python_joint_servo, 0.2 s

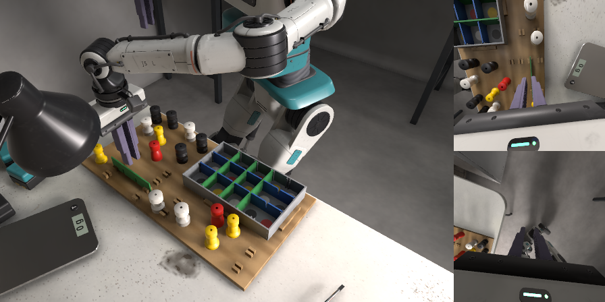R joints 91 69 -72 132 -77 103 -58, 319 -269 209, 0 0 -100, -84 -54 0, 24. L joints 94 31 -102 76 96 -82 -21, 548 195 97, -1 0 -100, 90 43 -1, 13. Torso joints 302. Base. Camera 637 828 669, -36 -64 -68, -87 49 -1
right.servo_j([1.587, 1.207, -1.264, 2.312, -1.342, 1.804, -1.010])
right.gripper.move(0.024)
left.servo_j([1.637, 0.550, -1.782, 1.331, 1.676, -1.425, -0.363])
left.gripper.move(0.013)
torso.move(0.302)
base.move(0.000, 0.000, 0.000)

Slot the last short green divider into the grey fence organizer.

right.servo_j([1.587, 1.208, -1.263, 2.311, -1.341, 1.803, -1.010])
left.servo_j([1.615, 0.509, -1.775, 1.278, 1.666, -1.411, -0.444])
